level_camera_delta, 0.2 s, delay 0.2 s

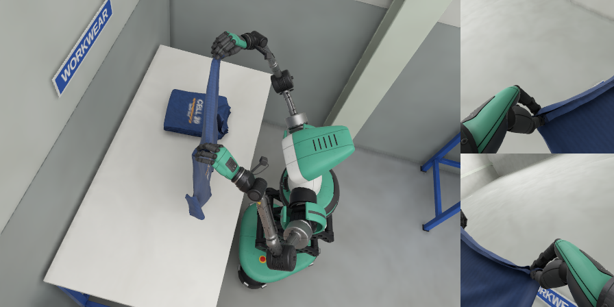R 81 1060 1082, -75 37 -55, -30 -93 -22, 0, tips 14 39 124, 21 49 125, 6 49 126, -13 47 122, -28 49 109. L 38 1068 664, -80 38 47, 34 92 -19, 0, tips 15 -37 126, 21 -52 126, 9 -52 127, -12 -47 122, -28 -49 109. Base. Camera 2623, 10 85 52, 99 -12 0

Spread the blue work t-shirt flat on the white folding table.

R502499500t505532484i498482491m499488494l500500500 L502498499500500500500t504463482i499518491m496513492r500499500l500500500
